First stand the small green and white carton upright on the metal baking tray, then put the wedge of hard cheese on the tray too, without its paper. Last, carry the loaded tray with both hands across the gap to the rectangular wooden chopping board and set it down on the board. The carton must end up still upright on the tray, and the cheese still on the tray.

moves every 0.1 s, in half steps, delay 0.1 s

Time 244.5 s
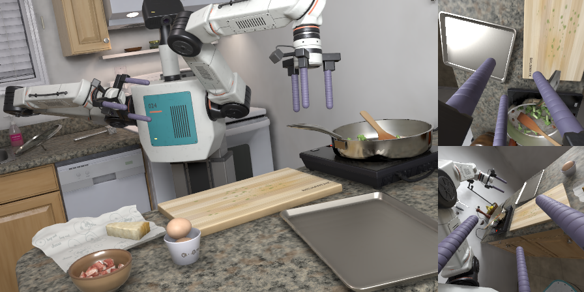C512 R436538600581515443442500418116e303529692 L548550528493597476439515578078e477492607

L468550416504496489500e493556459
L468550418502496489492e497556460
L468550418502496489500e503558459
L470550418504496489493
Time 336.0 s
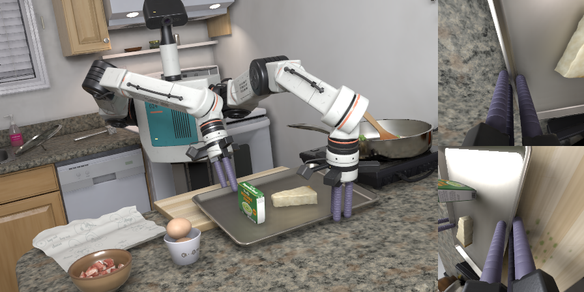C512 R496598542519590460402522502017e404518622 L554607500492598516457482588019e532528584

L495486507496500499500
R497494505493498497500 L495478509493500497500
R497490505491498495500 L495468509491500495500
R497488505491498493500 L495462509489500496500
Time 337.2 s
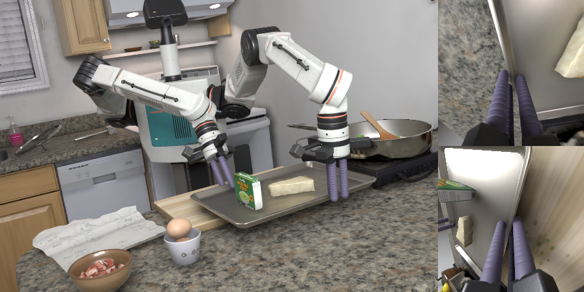C512 R495597543526582449404529497017e397513623 L554596501499600503454497589018e528507592

hold
R497494509 L491494510
R490492516 L485494519
R480492528498500500500 L477492530
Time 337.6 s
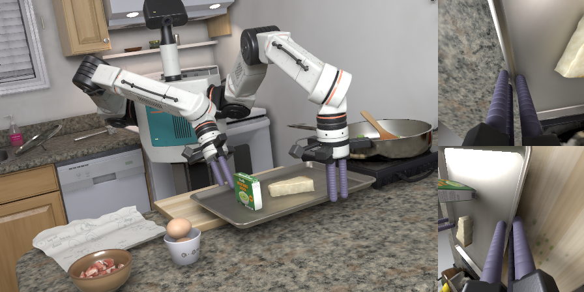C512 R494597544526582449404529497017e396513623 L554596502499600503455497589018e528507593

R472492537 L468490540
R464494551 L460490553
R459494558 L455492560
R457494560 L454494564e483456533
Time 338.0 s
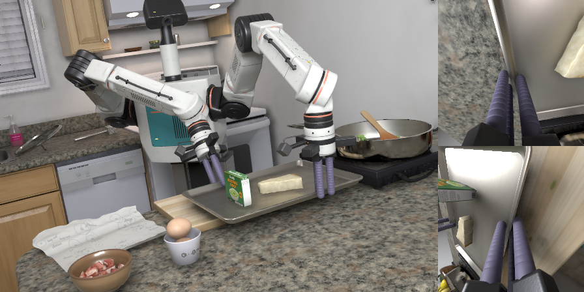C512 R488597553526582449404529497017e390508626 L547596511499600502455497589018e525497598

R457494560 L454494564e485458533
R457494560 L454494564
R457496560 L454494562
R459496558e467478522 L453496560
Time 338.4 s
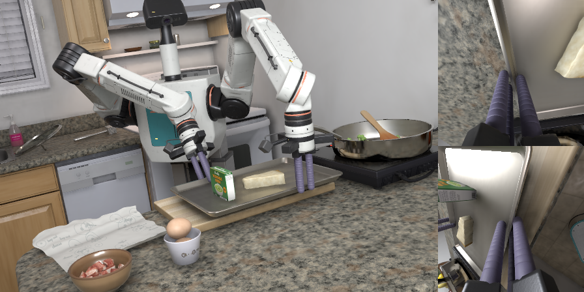C512 R479597566526582449404529497017e381501630 L538596524499600502454497589018e520486607

R464498551e473480521 L460498553
R477508534 L474508537
R490520516 L487518518
R496520503 L495520507
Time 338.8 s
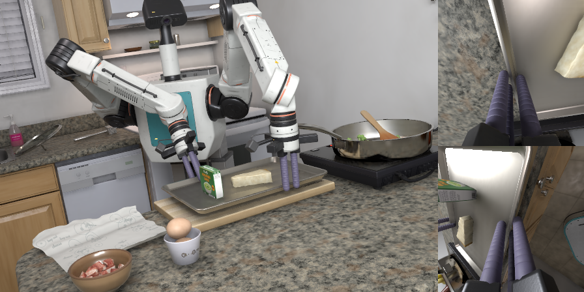C512 R472599575526582449404529497017e375497635 L531598533499600502455497589018e516480614

R500512498 L496512503
L494502503
hold
hold
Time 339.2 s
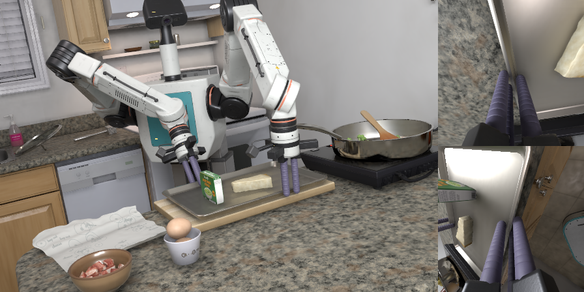C512 R472602575526582449404528497017e375499633 L531601533499600503455497589018e516481612

R500496500
R500496500500500500510 L496496503500500500510
R500496500500500500507 L496496503500500500506
hold
hold
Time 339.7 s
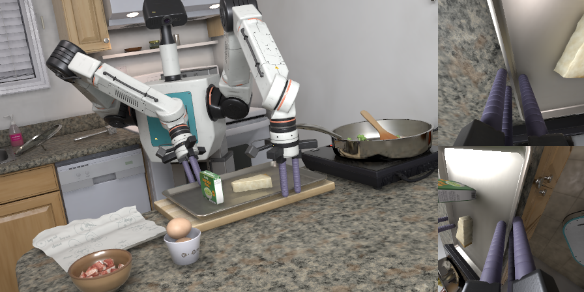C512 R472602575526582449404528497017e375499633 L531601533499600503455497589028e516481612

L500498502
hold
hold
hold
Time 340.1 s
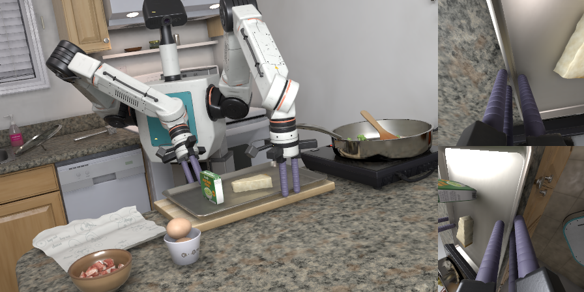C512 R472602575526582449404528497024e375499633 L531601533499600503455497589024e516481612

R497498505500500500516 L498496502500500500516
R494502511
R492502515 L500496500
R492492513 L500486500
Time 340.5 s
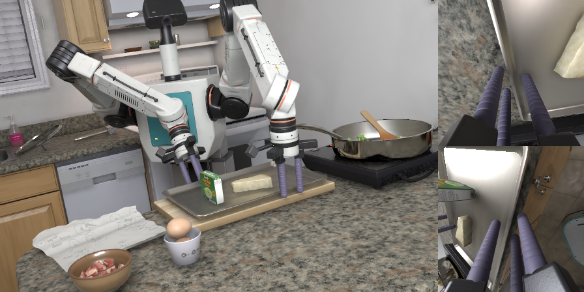C512 R472602576526582449404528497040e375499634 L531601533499600503455497589040e516481612

R494478511 L498474502
R492458515 L496452503
R488440524 L494432499
R478430538 L483416495
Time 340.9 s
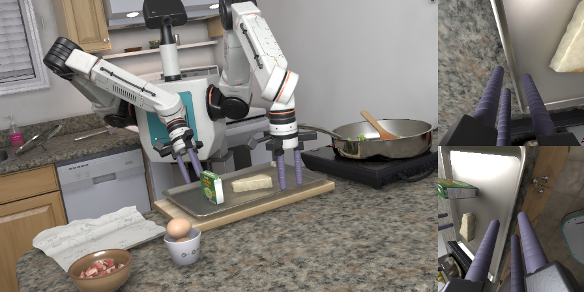C512 R470596579526582449404528497040e373496636 L531593533499600503455497589040e516480614

R470430550e460464549 L470414489e490488516
R467438548 L465420488
R471448543500500500500 L467434487
R481464532 L478454489
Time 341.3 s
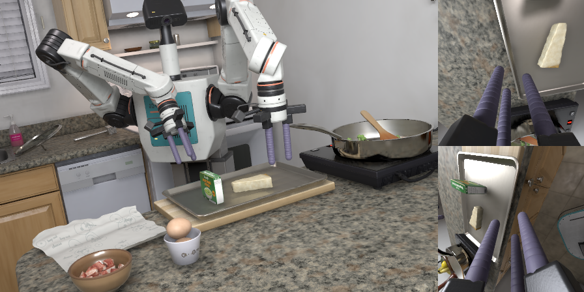C512 R464582589526582449404529497040e364488647 L525576530499600503455497589040e513476619

R489480518 L485472494
R495490509 L493486497
L498494500
hold
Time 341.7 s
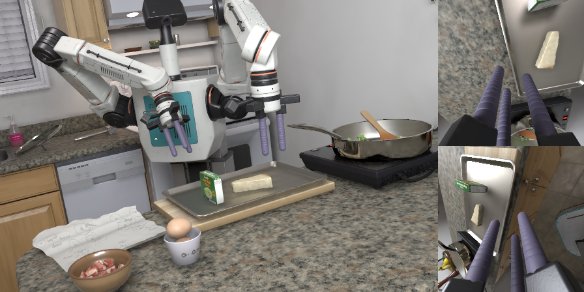C512 R462578592526582449404529497040e360486651 L522571528499600503455497589040e511476620

hold
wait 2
L500498502
L500498500
hold
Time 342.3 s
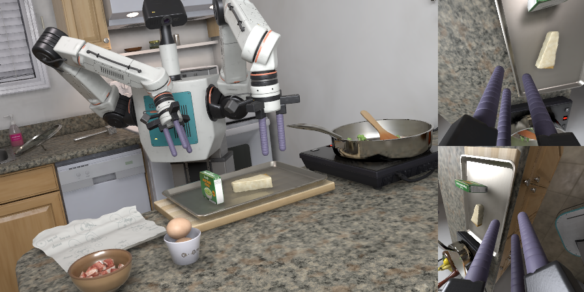C512 R462578592526582449404529497040e360486651 L522571528499600503455497589040e511476620

L498498502
hold
hold
hold
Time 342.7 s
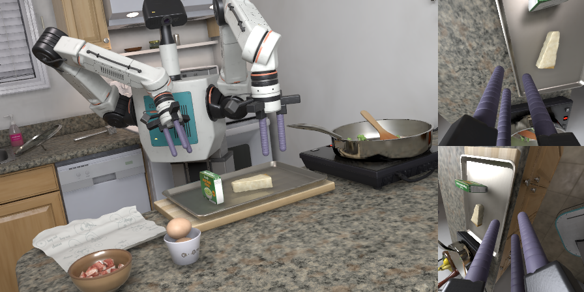C512 R462578592526582449404529497040e360486651 L522571528499600503455497589040e511476620

hold
hold
hold
hold
